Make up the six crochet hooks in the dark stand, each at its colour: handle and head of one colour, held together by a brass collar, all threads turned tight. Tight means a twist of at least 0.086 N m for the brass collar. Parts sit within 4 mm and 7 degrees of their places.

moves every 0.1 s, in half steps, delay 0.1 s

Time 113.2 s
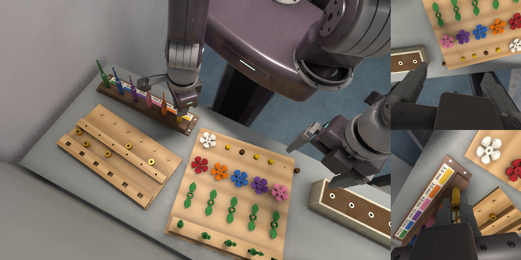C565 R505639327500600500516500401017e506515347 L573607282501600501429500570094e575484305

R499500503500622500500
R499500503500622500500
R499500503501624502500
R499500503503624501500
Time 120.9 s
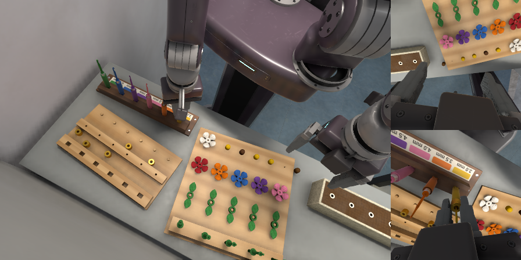C565 R505639327500600500599500516017e506515346 L573607282501600501429500570094e575484305

hold
R501500502500498500511
R501496502500492500500
R499476503500466500500
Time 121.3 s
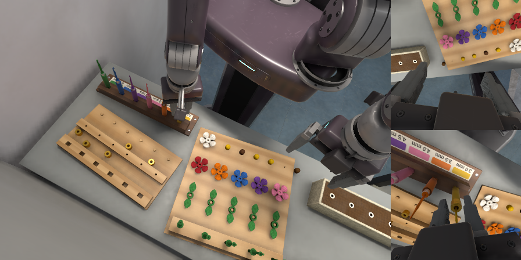C565 R505639327500600500598500518028e506515346 L573607282501600501429500570094e575484305

R499448503500436500500
R498412501500420500500
R493394499500418500500
R462414483499418498500
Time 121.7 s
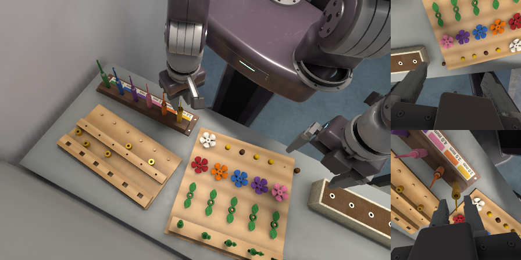C565 R504623327500600499577501564028e507503356 L573607282501600501429500570094e575484305

R430454465501418497500
R409508450502418499500
R401552447500418500500
R402576448500418500500
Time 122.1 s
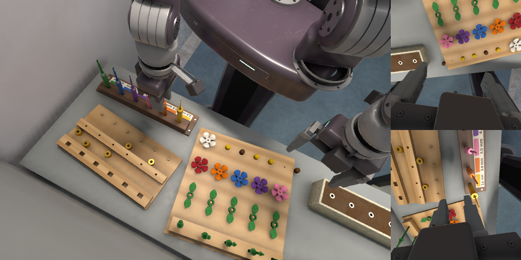C565 R488622318501600500528500596028e497506352 L573607282500600500429500570094e575484306

R404580450498418501500
R405580451498418501500
R405580451498418501500
R408580452496418502500
